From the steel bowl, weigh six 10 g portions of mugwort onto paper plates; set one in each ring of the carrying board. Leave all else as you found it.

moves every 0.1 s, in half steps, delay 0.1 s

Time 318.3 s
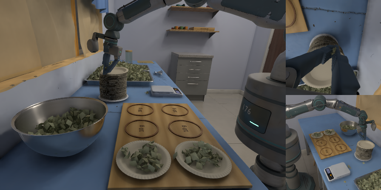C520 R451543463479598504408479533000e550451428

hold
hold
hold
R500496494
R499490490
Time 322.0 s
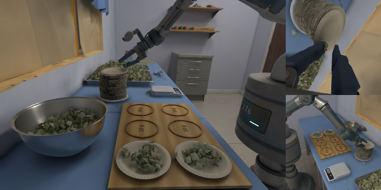C520 R467530490420558485447419475021e574431450

R546500520486468498500
R548500521489466494500
R550504521490466492500
R540504515493472492500
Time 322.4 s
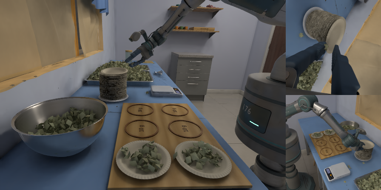C520 R476531494427558463451418470021e577439460

R521502507496484495500
R507498500
hold
hold
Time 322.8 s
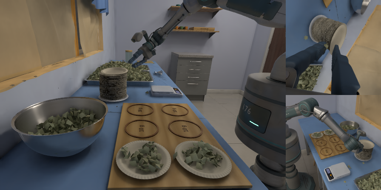C520 R480532496433559455451419467021e578445464

hold
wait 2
R486512481498500503500
R471526467496500507500
R464532460
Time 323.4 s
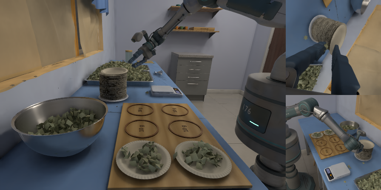C520 R479532495432558455452419468021e578445464

R469520470499500504500
R477506477499500504500
R483500482
R486490486
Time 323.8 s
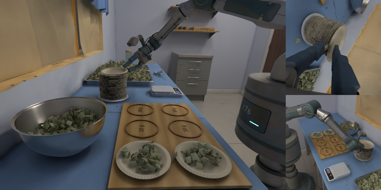C520 R473538489431555453454416469021e573450463

R489484488
R496486492
R501492496
hold
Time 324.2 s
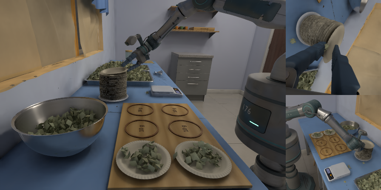C520 R470536487431555453455416469021e572449461

R501496498500500500479
hold
hold
hold
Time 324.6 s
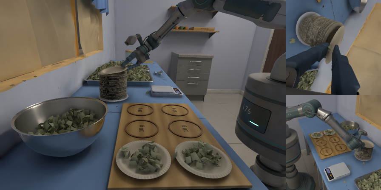C520 R470536487431555453455416470005e572449461

R504496498499500502500
R506478499492500512500
R509456501486500522500
R509442504481500528500
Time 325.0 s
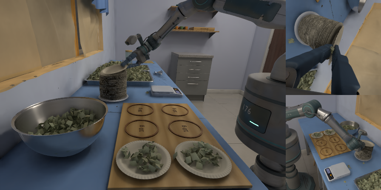C520 R470535487429551452458414472003e573449462

R508444503481500528500
R504462501487500520500
R504480498
hold
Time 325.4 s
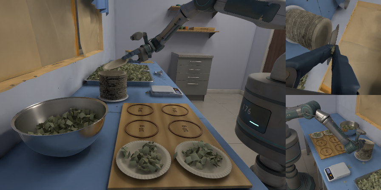C520 R471525488421532447473405482002e575450465

hold
hold
hold
R541490515499508502500
R582484532499518502500
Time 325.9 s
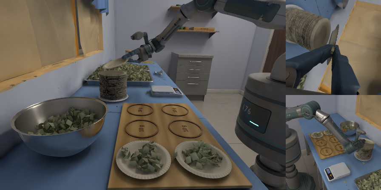C520 R471525488421531447474405483002e575450465

R611484542501524503500
R611494536499524502500
R608512531499524502500
R606526529499524502500
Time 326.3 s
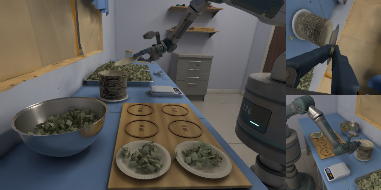C520 R489523495414529459474404487002e586438467

R605538523499522502500
R601544519499522502500
R602548515499522502500
R600550513500524500500
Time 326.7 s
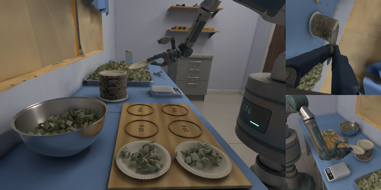C520 R509530501407527474474404492002e597434471

R601550509500524500500
R601550505500524502500
R601552502500524502500
R600552500500524502500
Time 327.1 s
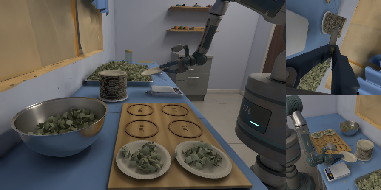C520 R529540503404526489474403497002e606436477

R600552496500524502500
R594550491500522502500
R562532492500514502500
R524512496500506500500
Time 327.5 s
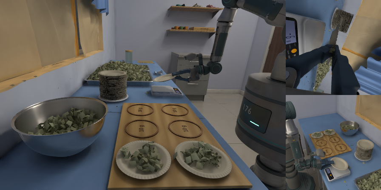C520 R549551503403524506476403501002e617442483

R502498498
hold
hold
hold
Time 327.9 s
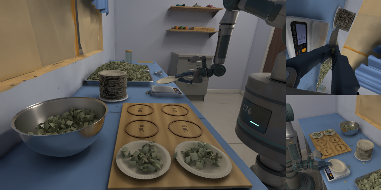C520 R552553503403524508476403502002e619444484

R484518500500500502500
R468538501500500504500
R470544501
R488534499500500500510
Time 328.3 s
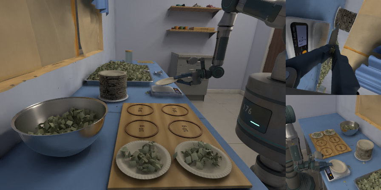C520 R549557503403523508477403502002e616448486

R504520498499502488500
R506514497498500476520
R504514498497500468500
R502518498497500468500
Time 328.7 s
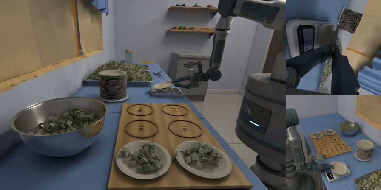C520 R548562503405530508471404503002e614450486

R502512498498500478500
R504502498499500490500
R518498496
R532498495
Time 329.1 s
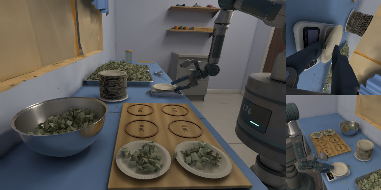C520 R548565503410544507456410504026e612444483

R540496496
R540496496
R526498496
hold
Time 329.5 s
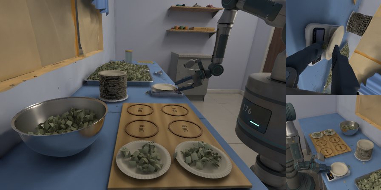C520 R554565503410544508456410504026e617443484

hold
hold
hold
R502496498
R502496500502502498497
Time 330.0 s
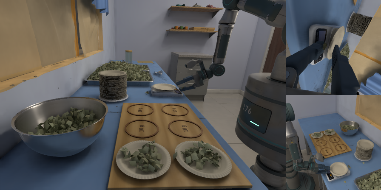C520 R555565503410544508456410504026e618443484

R503494508503512490500
R504492518504522481493
R505490524505528475500
R506492523504530473496
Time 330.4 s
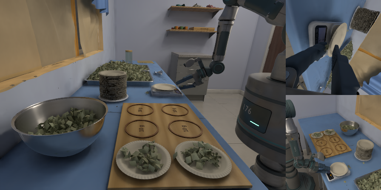C520 R556565505416551517449414507019e616439481

R507494523502530473500
R508494523499530473497
R510496524497530472500
R508498522496530472497
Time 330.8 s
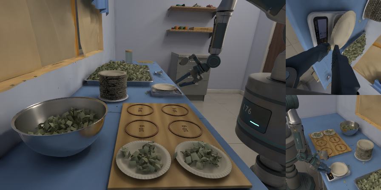C520 R557564510431565533437424518012e609430474

R509500522494530472500
R509502522491530473500
R510504522488530474500
R510506520487530475492
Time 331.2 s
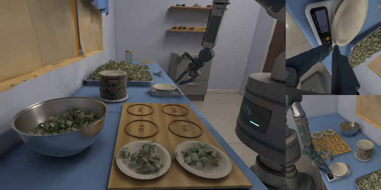C520 R558565515452578541429438535008e603424466

R511506519486530476500
R509508519485528479500
R501514514489518486500
R495520512
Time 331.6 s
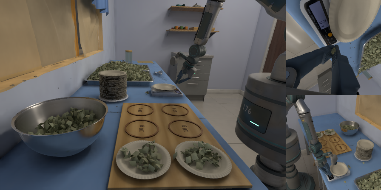C520 R560567519473588540430454554000e598423462

R494524511
R495526510
R498524507
R501524501
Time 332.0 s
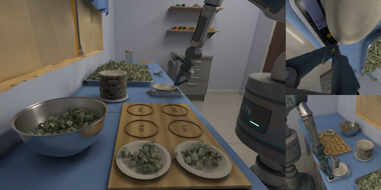C520 R558573522475589539430456556000e595427465

R501514499
hold
hold
hold
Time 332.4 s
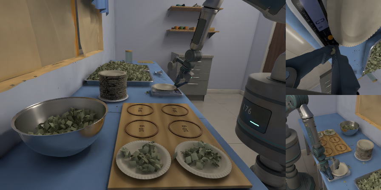C520 R558575522475588540430455555000e594430466

R498476486499500501510
R491452470497500500516
R473446444496498501500
R457462418493494501530
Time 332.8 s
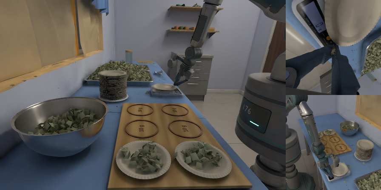C520 R557569518475589539430456556002e594426463

R449474403490494501500
R449474401490494501513
R455472396489494502500
R459472393487492500515
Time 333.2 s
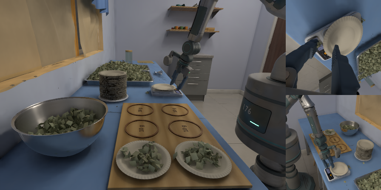C520 R547564499473591532428459556043e590419453

R463472393489494499500
R467472393489494499515
R473472389489494499500
R479472395490494497500
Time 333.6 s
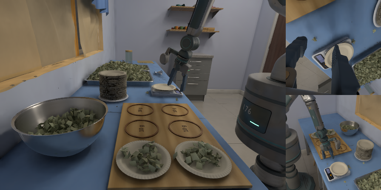C520 R540559479472593524425463556072e586412441

R485482428494496499500
R493492468
hold
hold
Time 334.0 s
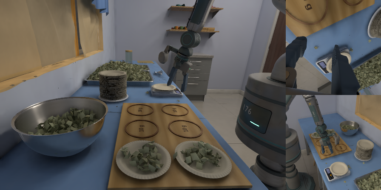C520 R538556467472594521424466555072e585408433

hold
hold
R457490482500490500500
R415484466500482500500
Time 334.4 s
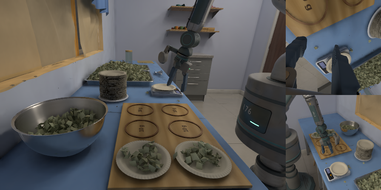C520 R537556467472594520424466555072e585408433

R386482451500478500500
R391482446500480500500
R393480438500480500500
R397480434501480502500
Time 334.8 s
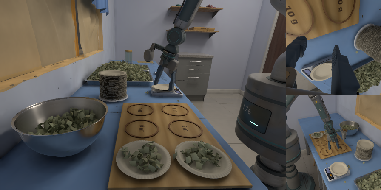C520 R516553458470594516417467544072e579410427

R399482430499478503500
R403482426499478503500
R406482422498480501500
R409482419501482502503
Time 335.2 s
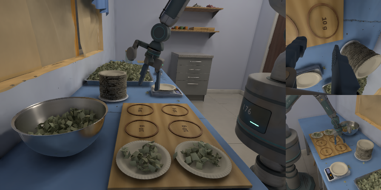C520 R496550444468594511411466531072e572413419

R414482415499482503500
R418484412499480503500
R421482408499480502500
R424484405500482500500
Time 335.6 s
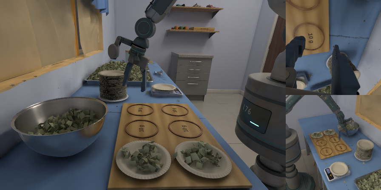C520 R478547427467594507408466519075e565417411

R427482402500482502500
R432484400498482502500
R437484398498482502500
R440484396498482500500
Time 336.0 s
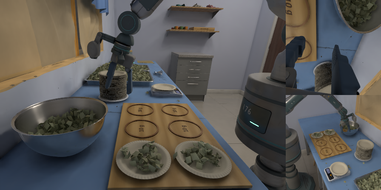C520 R464545408466594503406466508075e559422402

R444484394500482502500
R447484392500482502500
R452484391500484502500
R454484389498484502500
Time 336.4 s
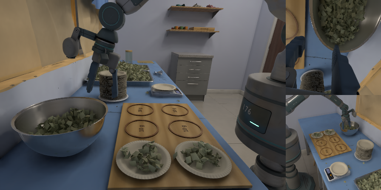C520 R452542386466594499406466497075e555428392

R459488388498484502500
R463490393498484502500
R479492430
R494494471500496500500
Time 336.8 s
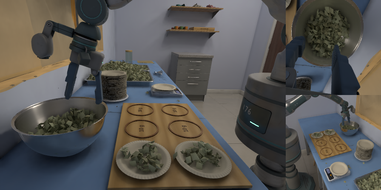C520 R444540365466594495407466487075e551436382

hold
hold
hold
R502498502
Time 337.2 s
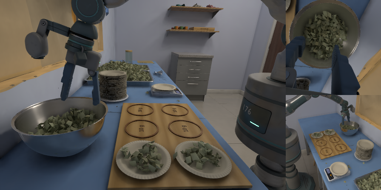C520 R444540363467594495407466486075e550437380

hold
R501498506
hold
hold
hold
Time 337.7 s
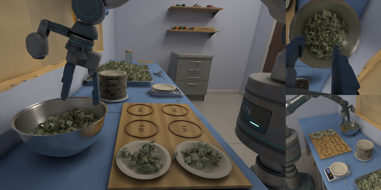C520 R444540364467594495407466486075e550437380

R478518485489500509500
R454538467476502513500
R443554460470504514500
R443550458468502512500
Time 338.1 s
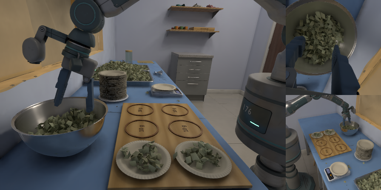C520 R438545360462592487409461491075e548442381

R451548459467500508500
R455550462467500506500
R466558471473500502500
R479566479482500502500
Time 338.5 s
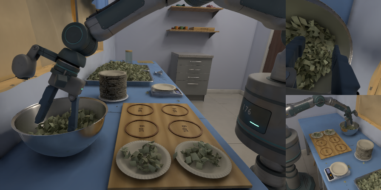C520 R428556352458585469410456500075e542458383

R491566489
R501560496496500501480
R508540501498500502500
R516524502498500502460
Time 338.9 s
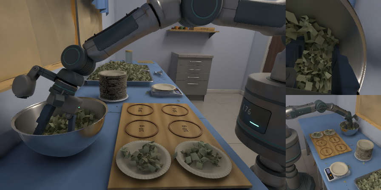C520 R426569350459583464410457503075e539473383

R518514502500500502463
R518516503500500500464
R516516502
R518514501
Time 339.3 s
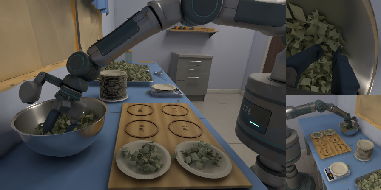C520 R429573350458583463410456503014e539472384

R512506500
hold
hold
R504494501
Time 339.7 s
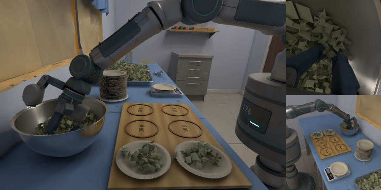C520 R430574350458583463410456503013e539471384

R504474501
R502448500
R502432500
R502430502502500502500
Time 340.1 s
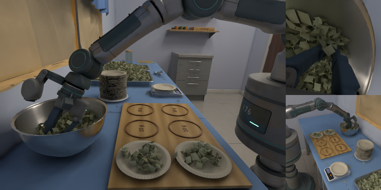C520 R430568350458583463410456503013e539468384

R504444513513504508500
R505452521524510516500
R507456525527510522500
R505454525525508525500
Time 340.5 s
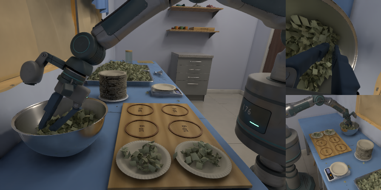C520 R431558353451583473414450502013e542456382

R505456527523506527500
R505456525521504530500
R506454523517502532500
R507454525511500531500
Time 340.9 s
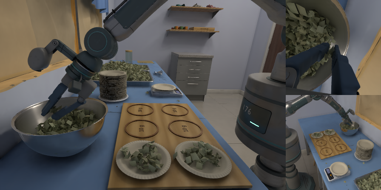C520 R431549358434574487425433496013e547444379

R507454527507498531500
R507458525505496529500
R504470517502496518500
hold
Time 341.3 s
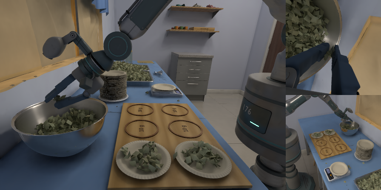C520 R432541362421560489441420492013e551436380

hold
hold
hold
hold
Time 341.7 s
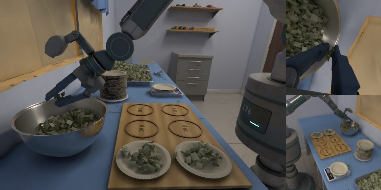C520 R432540362420559488441419492013e551435381

R502496500
R502496498
hold
hold
